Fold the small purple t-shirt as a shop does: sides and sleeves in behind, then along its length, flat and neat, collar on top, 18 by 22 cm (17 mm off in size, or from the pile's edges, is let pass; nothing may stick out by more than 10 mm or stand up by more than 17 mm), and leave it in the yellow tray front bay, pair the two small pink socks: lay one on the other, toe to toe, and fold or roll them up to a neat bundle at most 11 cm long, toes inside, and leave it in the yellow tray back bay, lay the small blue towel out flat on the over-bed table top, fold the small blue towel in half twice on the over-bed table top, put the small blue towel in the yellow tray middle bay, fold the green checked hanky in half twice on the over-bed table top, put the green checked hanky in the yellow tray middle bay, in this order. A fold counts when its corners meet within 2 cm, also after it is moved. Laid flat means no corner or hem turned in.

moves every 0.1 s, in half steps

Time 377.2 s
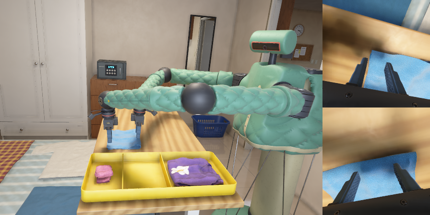C516 R472627539496600499515500401070e509554660 L439626514506600501481501598036e536542439

R511524476
R509526493
R510526499
R508520501
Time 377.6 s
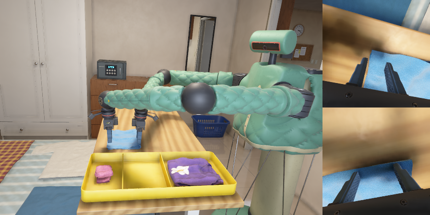C516 R474633536496600499515500401070e508557657 L439626514506600501481501598036e536542439

R506512501
R504506500
R502502500
R502492500
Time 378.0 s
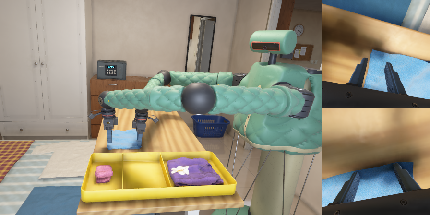C516 R474636536496600499515500401070e509559657 L439626514506600501481501598036e536542439

R502480498
R503464492
R504454481
R505458463
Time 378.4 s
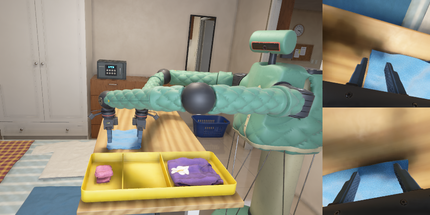C516 R475629534495600499516500401070e508556656 L439626514506600501481501598036e536542439

R507472447
R511486442e484496437
R512498448500500502500e487504445 Le492516515
R508500465
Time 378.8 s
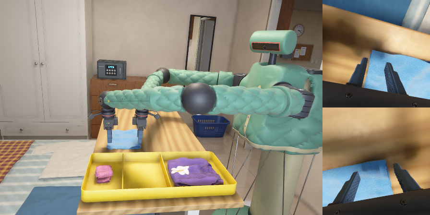C516 R476626523495600499516500401070e505553645 L439626514506600501481500598036e536543439

R504502483
R503500496
hold
hold
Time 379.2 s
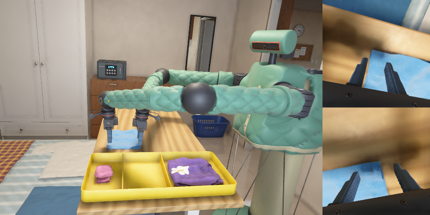C516 R476627520495600499515500401070e505554643 L439626514506600501481501598036e536542439

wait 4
R502498502
hold
hold
hold
R500506500502498500460 L501510496504500501494
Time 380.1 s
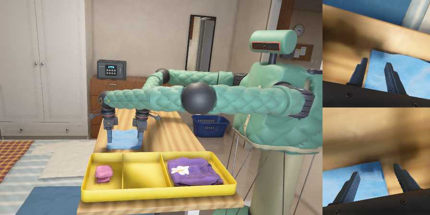C516 R476627521495600499515500401070e505554644 L439626514506600501481501598036e536542439

R498516498506496501500 L501522494506500501500
R498522496508498501500 L501528492506500501500
R500522496506500501500 L501526496506500501500e493532509
R502520498506500501500 L504522498506500501500e493528509
